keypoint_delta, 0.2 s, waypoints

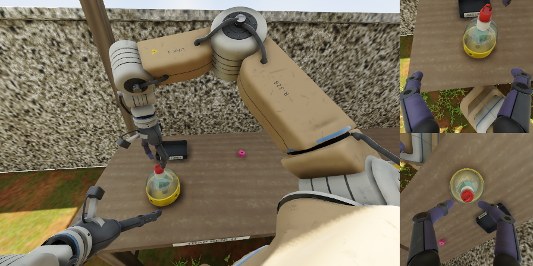R -149 340 321, 0 100 0, -78 0 63, 47, tips 0 -33 146, 0 31 146. L -203 384 169, -1 75 66, 100 0 1, 126, tips 0 91 135, 0 -91 136. Base. Head -41 35. Camera 541, 0 57 82, 100 0 0

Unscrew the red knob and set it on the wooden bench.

R500500500503501498496501504t500500500i500502500 L508553517523474504525475543t500500500i500500500
